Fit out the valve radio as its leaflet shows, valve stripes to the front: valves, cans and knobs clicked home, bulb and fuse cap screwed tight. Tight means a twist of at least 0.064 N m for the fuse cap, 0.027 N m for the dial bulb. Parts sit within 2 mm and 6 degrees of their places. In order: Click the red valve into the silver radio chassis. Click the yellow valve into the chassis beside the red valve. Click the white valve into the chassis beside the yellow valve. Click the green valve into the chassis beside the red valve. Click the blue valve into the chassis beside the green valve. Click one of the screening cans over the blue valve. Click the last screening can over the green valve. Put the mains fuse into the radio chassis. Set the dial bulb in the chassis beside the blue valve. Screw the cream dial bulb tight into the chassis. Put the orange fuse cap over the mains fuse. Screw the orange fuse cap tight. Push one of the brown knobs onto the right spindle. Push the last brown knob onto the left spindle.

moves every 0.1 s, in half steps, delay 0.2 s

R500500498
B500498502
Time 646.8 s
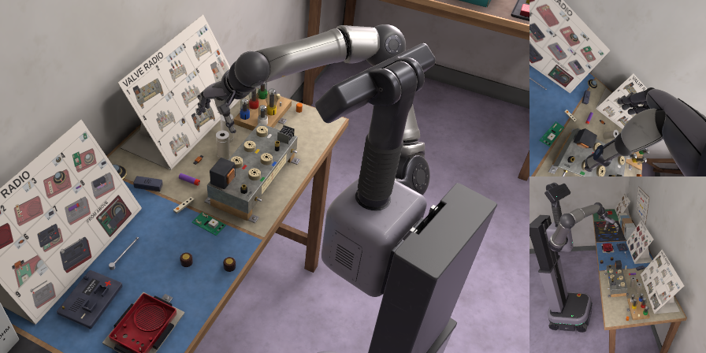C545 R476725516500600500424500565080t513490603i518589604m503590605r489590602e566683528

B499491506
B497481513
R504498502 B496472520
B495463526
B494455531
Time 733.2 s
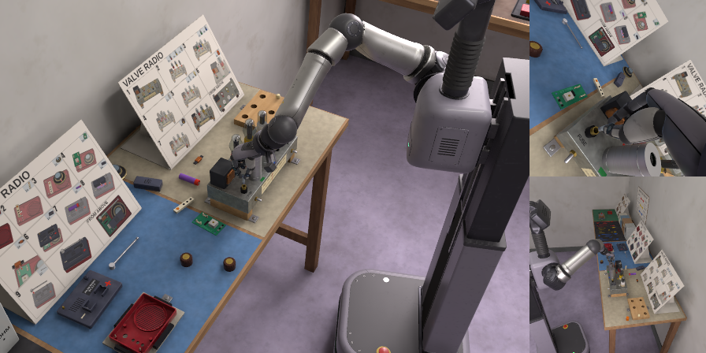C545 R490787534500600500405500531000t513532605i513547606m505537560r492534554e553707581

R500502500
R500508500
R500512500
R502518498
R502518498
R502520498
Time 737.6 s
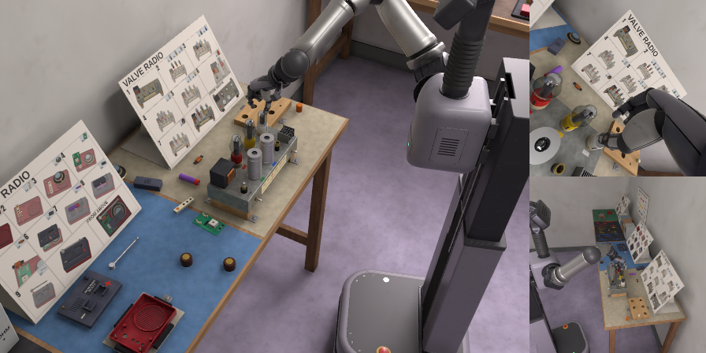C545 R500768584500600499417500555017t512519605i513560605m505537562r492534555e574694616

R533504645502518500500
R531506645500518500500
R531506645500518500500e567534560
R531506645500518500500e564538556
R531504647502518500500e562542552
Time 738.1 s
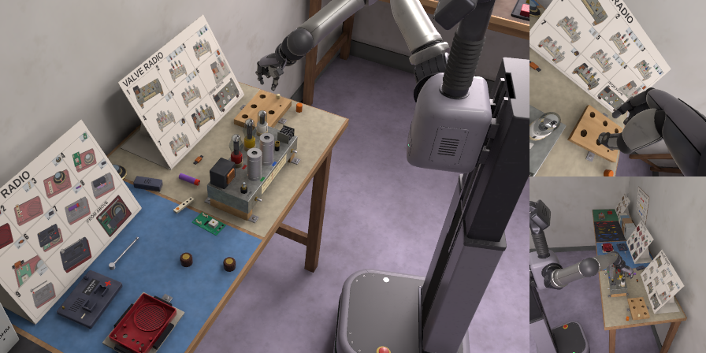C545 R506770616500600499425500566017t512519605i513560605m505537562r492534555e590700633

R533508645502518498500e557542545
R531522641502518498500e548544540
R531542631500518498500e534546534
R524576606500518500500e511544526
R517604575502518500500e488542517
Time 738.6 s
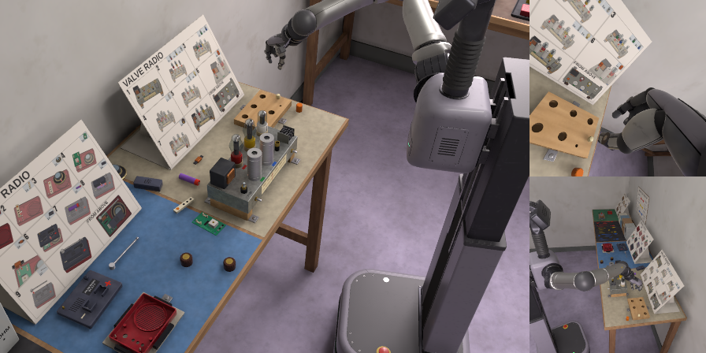C545 R512772644500600500433500575017t512519605i513560605m505537562r492534555e600708642

R511624544502518500500e467536506
R506628519502518500500e454536500
R503618506502516500500e450534496
R502602500500512500500
R500578498500508500500
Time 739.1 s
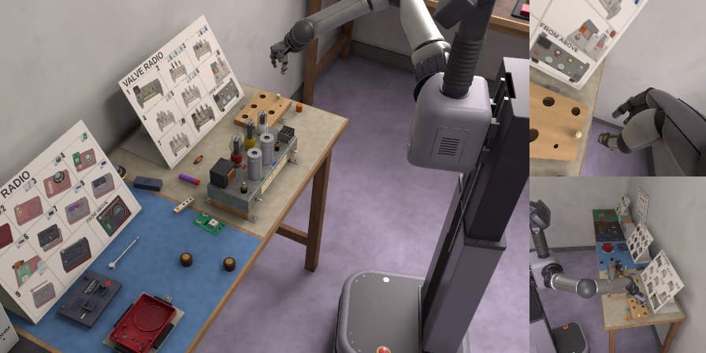C545 R515792656500600500443500582017t512519605i513560605m505537562r492534555e595715644

R500556496
R500532496
hold
hold
hold
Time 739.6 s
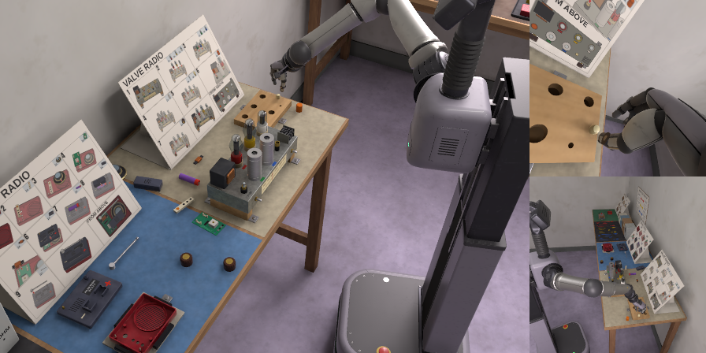C545 R515806656501600500447500585017t512519605i513560605m505537562r492534555e589719643

hold
R500514498
R502530500
R502542500
R502542500
R500536498
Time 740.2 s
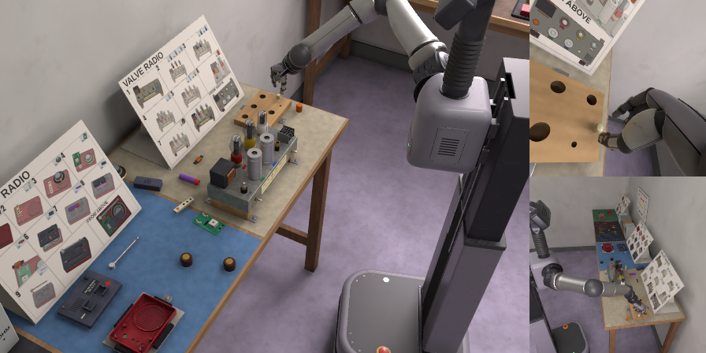C545 R515808656500600500447500584017t512519605i513560605m505537562r492534555e589719643

R500528496
hold
hold
hold
hold
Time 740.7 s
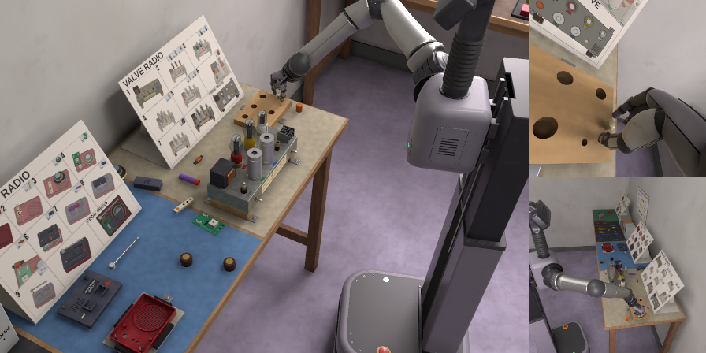C545 R515815656500600500447500585017t512519605i513560605m505537562r492534555e585722642

Rt500507499i500496500
hold
Rt500506500i500496500
Rt500504500i500495500
hold
Rt500504500i500495500
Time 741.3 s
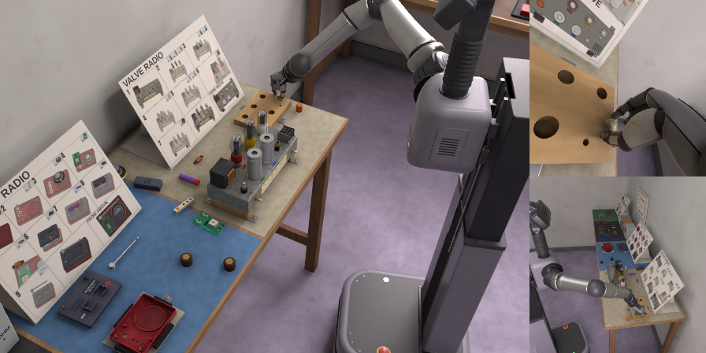C545 R515815656500600500447500585008t513525604i513556605m505537562r492534555e585722642

Rt500504500i500495500
Rt500500499i500498500
Rt501504498i501495498
Rt501508497i501492497m500500498r500500498
R500496498t501512496i501490496m500500497
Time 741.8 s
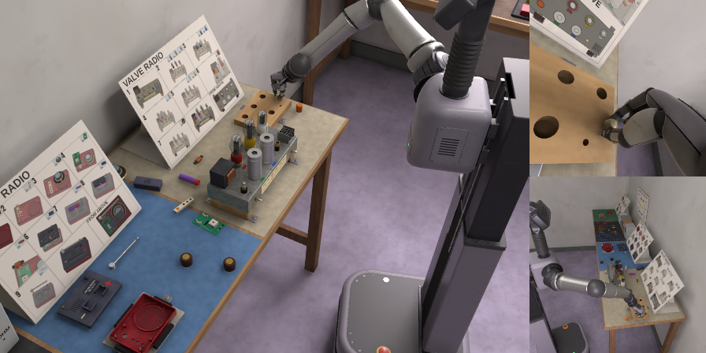C545 R515815656500600500447500585004t512527605i513552606m505537562r492534555e585722642

R500476498t501511497r500500498
R500452496m500500497r500500498
R500422482500492502500r500500498
R501402460500484500500t500507498i501494498m500500497r500500498e549464510
R499400427500476500500t500503499i500497499r500500498e546460505
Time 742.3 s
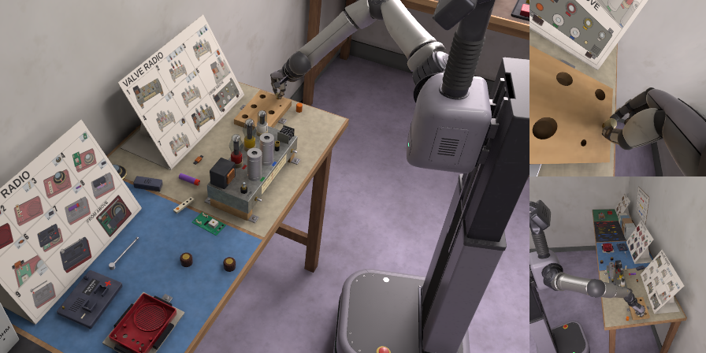C545 R515811656500600500447500584003t513528604i513551605m505537558r492534552e588720642

R498410397500472500500m500500498
R497424375500470500500t500505499i501495499r500501498
R496434363500468500500t500506498i501493498m500500499
R497440359500468500500t500508498i501492498m500501498
R497444357500468500500t501509497i501491497r500501499
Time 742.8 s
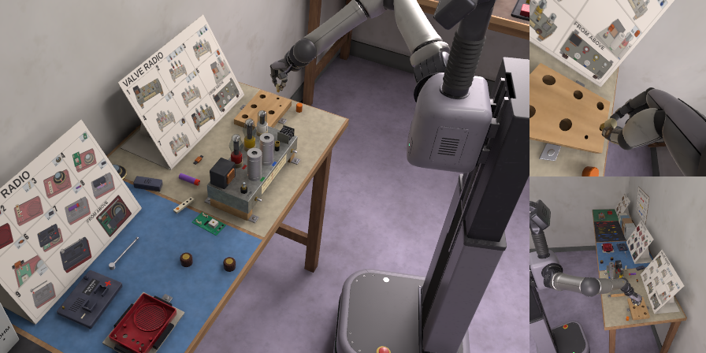C545 R514794641500600500434500575004t513528604i513552605m505537556r492535549e593712642

R497444355500468500500t501505499i501495499e476458467
R497446355500468498500t501504499i501496499e472460464
R497446355500468498500m500499501r500500501
R497446355500468500500r500499501
R497446355500468500500t500505499i500495499
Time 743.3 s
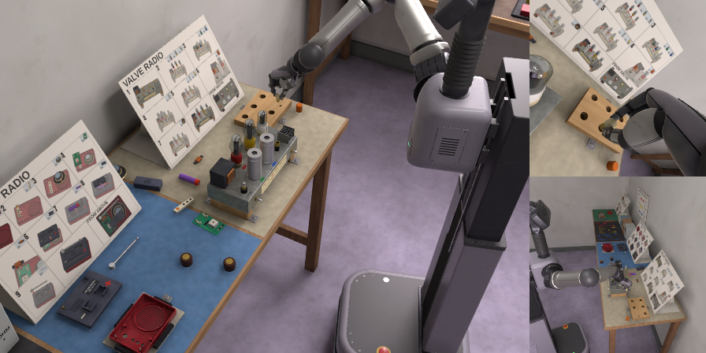C545 R514784613500600500419500559004t513528604i513552605m505538554r492536548e589703635

R497450355498470500500t500506498i500493498
R499474361498470500500t501507498i501492498m500500499r500501499e455472442
R499502373498472500500t501509497i502491497m500501499e446486445
R499536405500474500500i502490496r500501498e444506459
R499556437500478500500t501510497m500501499
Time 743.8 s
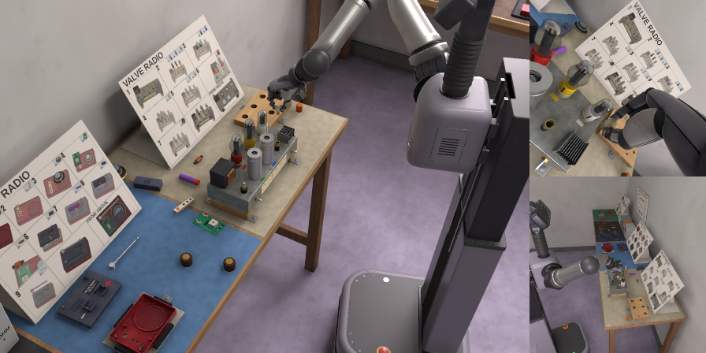C545 R513775586500600500409500542003t513528604i513551605m505537554r492536549e581696624

R500560468
R502552486t501507498i501494498
R501532494t501504499i500497499m500499500r500500501
R502518496498498500500m500499502r500499502
R500506498
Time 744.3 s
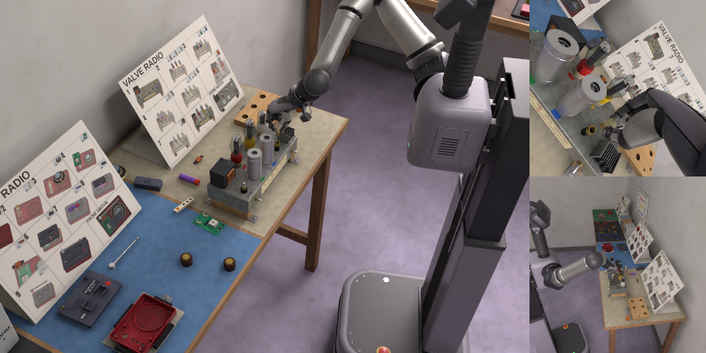C545 R513785577500600500405500531004t513528604i514551605m505538553r492536547e573699620

Rt500504499m500500502
hold
hold
R502500498
R502502498
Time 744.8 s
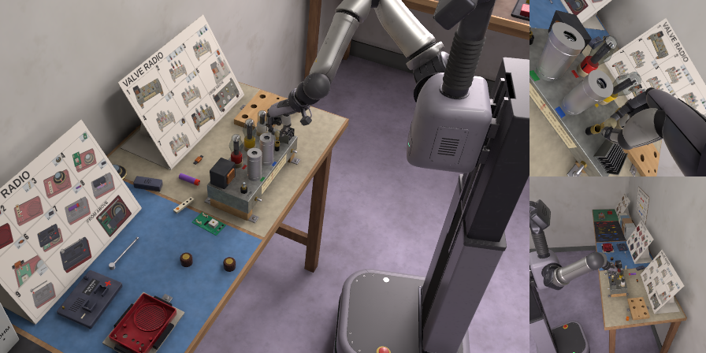C545 R513786577500600499405500531004t513528604i513552605m505537555r492535549e573700620

R502506498
R502510498
R502512498
R502514498
R500514498
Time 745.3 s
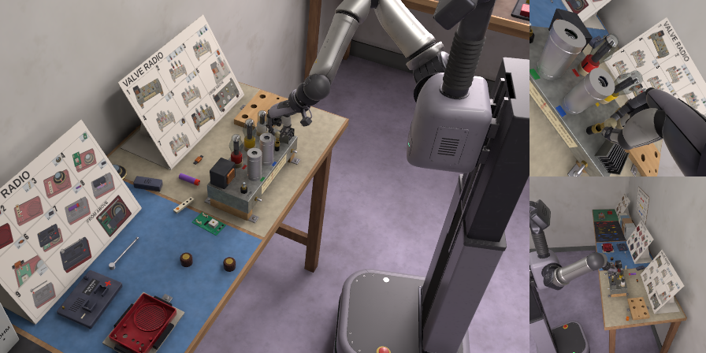C545 R513788577500600499405500531004t513528604i513552605m505537555r492535549e572700620

R500514498
R500510498
hold
hold
hold
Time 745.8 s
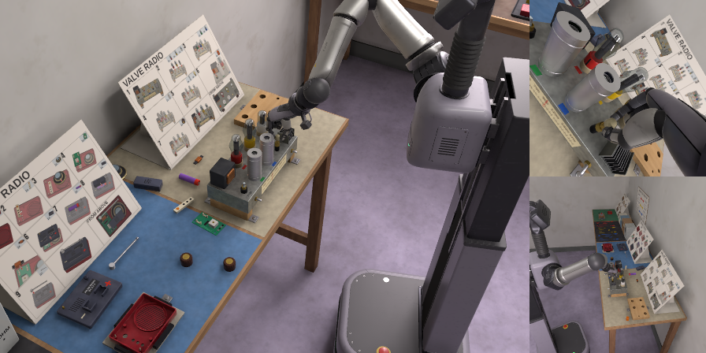C545 R513790577500600499405500531004t513528604i513552605m505537555r492535549e571702620

hold
Rt501506498i501495498m500500501r500500501
Rt500496500i500504500m500500502r500500502
Rt498495500i501505500m500500503
Rt495496500i505503500r500499502
Rt491501500i509499500m500500502
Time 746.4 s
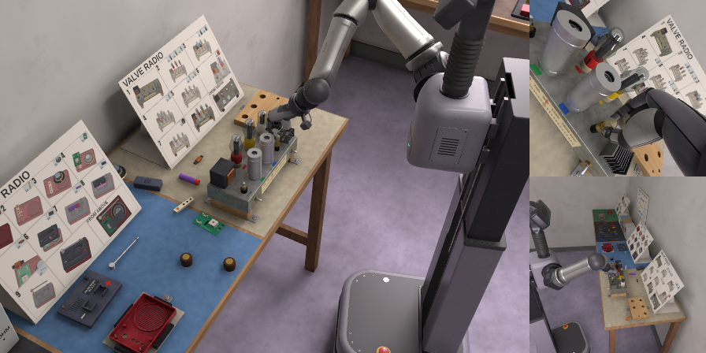C545 R513790577500600499405500531006t513527604i513554605m505537557r492535550e571702620

Rt489505500i510495500r500500502
Rt493506500i507494500m500500502
Rt500508500i501493499
Rt507511499i496490498r500500501
Rt510512498i494488496
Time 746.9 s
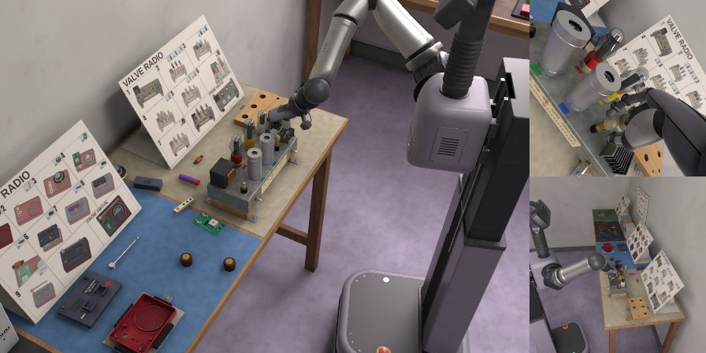C545 R513790577500600499405500531004t501528604i524552605m505537559r492535553e571702620

Rt510506499i495492498
Ri496493497r500500501
R500500498502500500500t509506498i496492497m500500501
Rt509508497i496492496
Rt509509496i496491496
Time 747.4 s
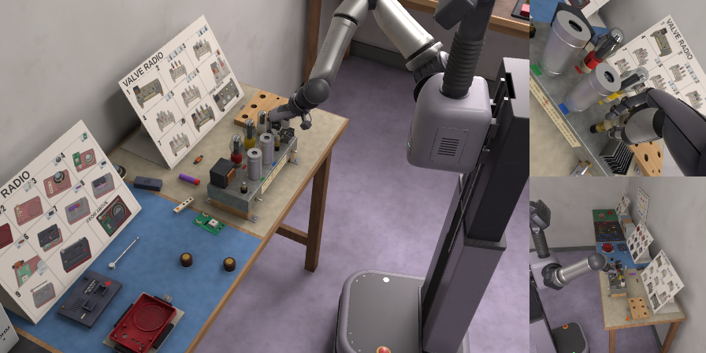C545 R513790577500600499405500531000t506532605i521548605m505537560r492535554e571702620

R502500498t509510496i496491496
Rt509511496
hold
Ri500489496
Rt502498500i499502500
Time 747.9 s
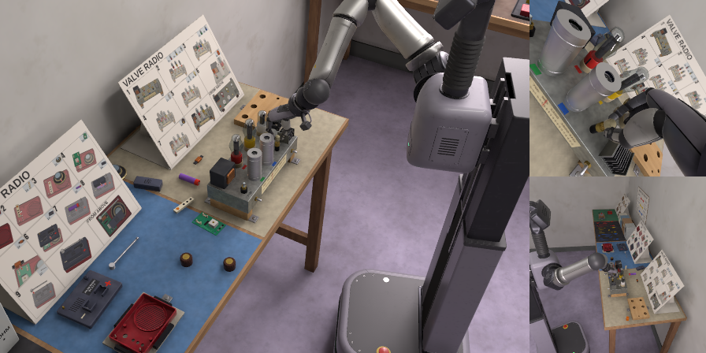C545 R513790577500600500405500531002t511529604i515551605m505537561r492535554e571702620

Rt501495500i499505500
Rt500495500i499505500
Rt496497500i502503500
Rt491500500i507500500
Rt488504500i511497500
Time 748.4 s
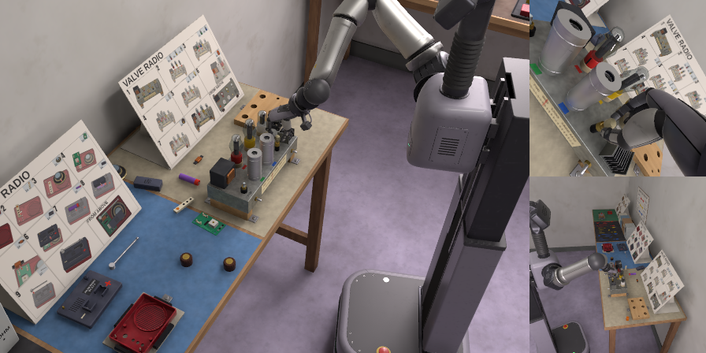C545 R513790577500600500405500531009t514524604i513555605m505537561r492535554e571702620

Rt490506500i510495500
Rt496507499i504493499
Rt504510499i497490498
Rt509512498i494488497
Rt511508499
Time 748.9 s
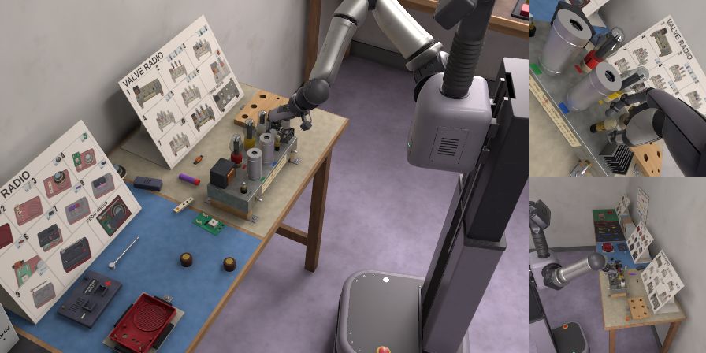C545 R513790577500600500405500531002t501529605i525551605m505537561r492535554e571702620

Ri496492497
Rt509506498
Rt509507497i496492496
Rt509509497i496491496
Rt509510496i496491496
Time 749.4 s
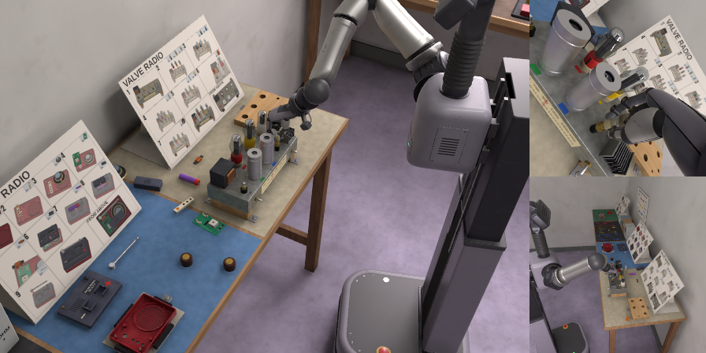C545 R513790577500600500405500531000t506532605i521548605m505537561r492535554e571702620

Ri496490496
Rt508511495
Rt507512495
Rt502499500i499501500
Rt501497500i499504500
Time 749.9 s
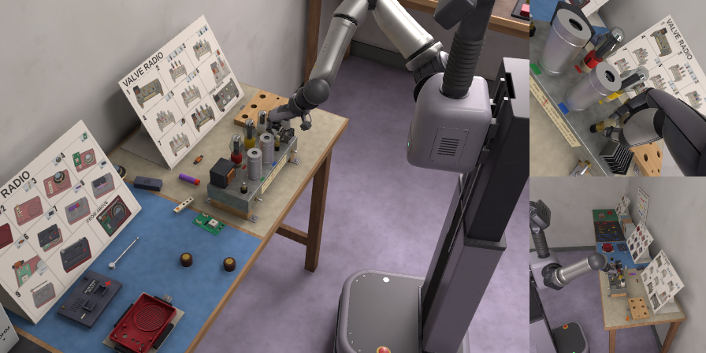C545 R513790577500600500405500531002t512529604i514551605m505537561r492535554e571702620

Rt500495500i499505500
Rt498496500i500504500
Rt493498500i505502500
Rt489502500i510498500
Rt489506500i511495500
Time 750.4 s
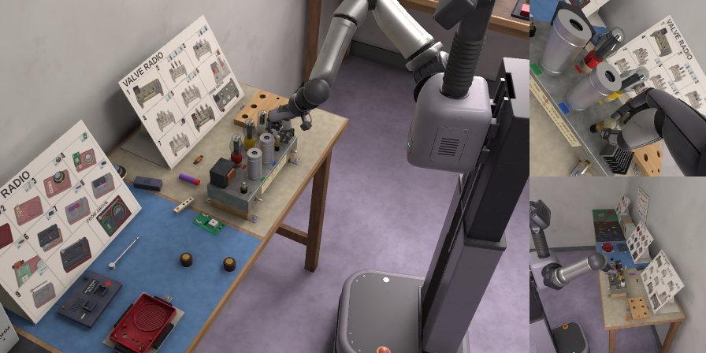C545 R513790577500600500405500531010t513524604i513556605m505537561r492535554e571702620

Rt494507499i507494499
Rt501509499i500492498
Rt508511498i495489497
Rt510512498i494488497
Rt509506499i495492498
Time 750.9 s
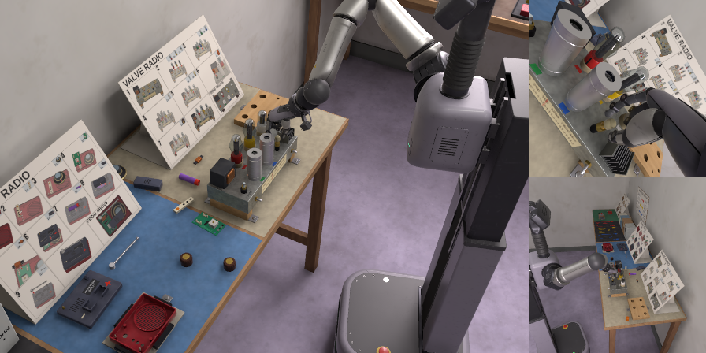C545 R513790577500600500405500531000t503532604i524548604m505537561r492535554e571702620

Rt509506499
Rt509507498
Rt509508497i497492496
Rt509509496i496491495
Rt509510496
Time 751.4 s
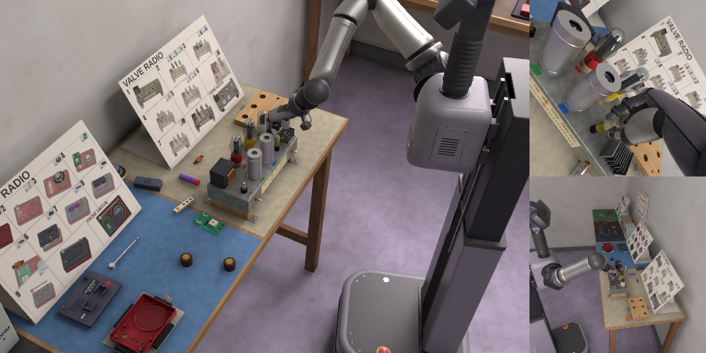C545 R513790577500600500405500531000t506531604i520549605m505537561r492535554e571702620

hold
Rt507512495i499489496
hold
Rt502498500i498502500
Rt501495500i499505500
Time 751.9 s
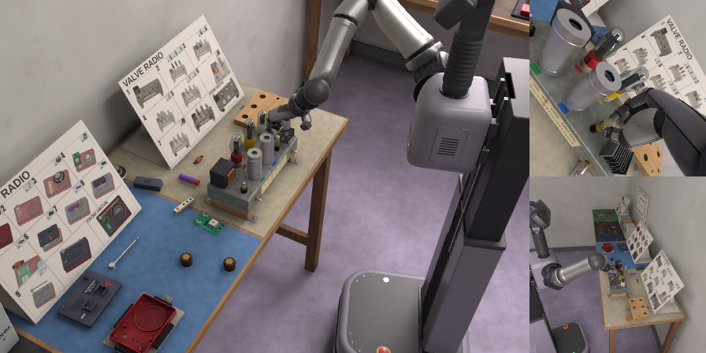C545 R513790577500600500405500531002t512529604i514551605m505537561r492535554e571702620

Rt500495500
Rt496497500i503503500
R500500498t491500500i508500500
Rt488504500i511496500
Rt491506500i509494500
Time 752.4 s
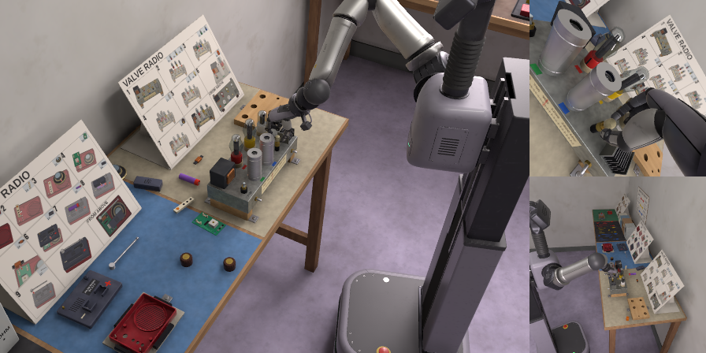C545 R513790577500600500405500531010t511524604i515556605m505537561r492535554e571702620

Rt498508500i503493500
Rt506511499i497490498
Rt510512498i494488496
Rt510507499i495492497
hold
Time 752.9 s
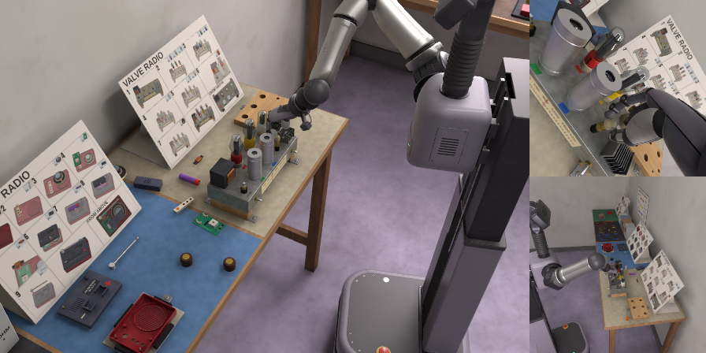C545 R513790577500600500405500531000t503532604i523548605m505537561r492535554e571702620

Rt509506498i496492497
Rt509508497
Rt509509496i496491496
Rt509510496i496491496
Rt509511496
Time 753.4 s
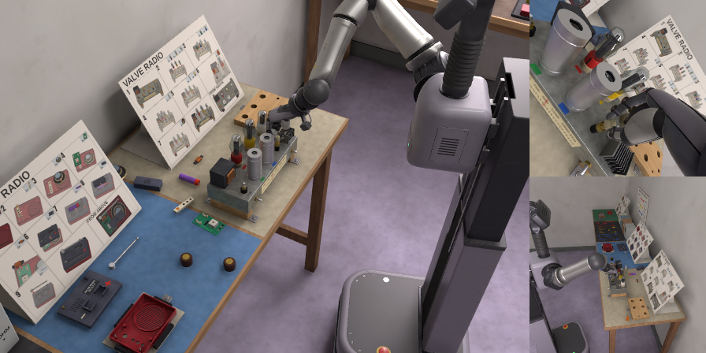C545 R513790577500600500405500531000t507531604i520549605m505537561r492535554e571702620

Rt509512496i498489496
hold
Rt503499500i498501500
Rt501496500i498504500
Rt500495500i499505500
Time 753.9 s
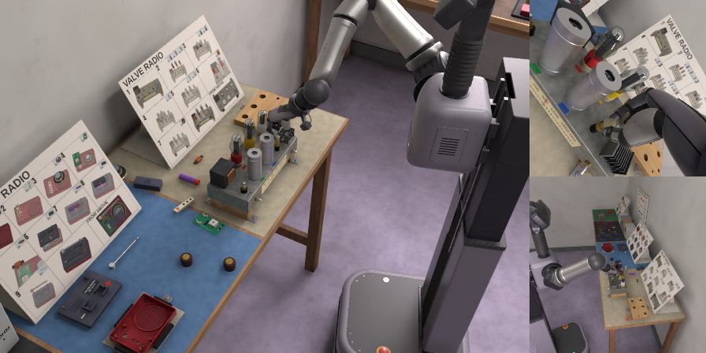C545 R513791577500600500405500531002t513529605i514551605m505537561r492535554e571702620

Rt498496499i502504499
Rt493499500i507501500
Rt488503500i510497500
Rt488506500i510495500
Rt494507499i505494499
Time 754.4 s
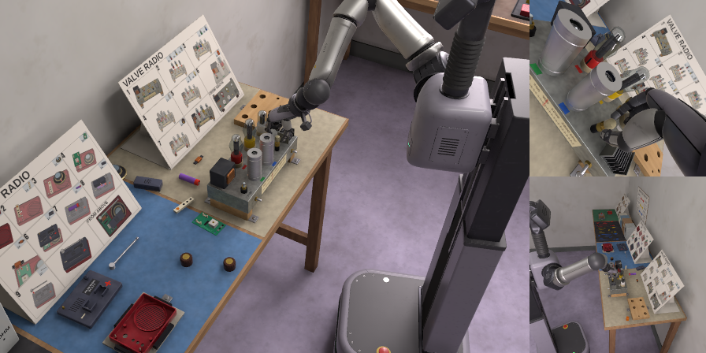C545 R513790577500600500405500531010t509524604i517556605m505537561r492535554e571702620

Rt503509499i499491498
Rt509512498i494488497
Rt510511498i494488497
Rt510506499i496492498
Ri497493497
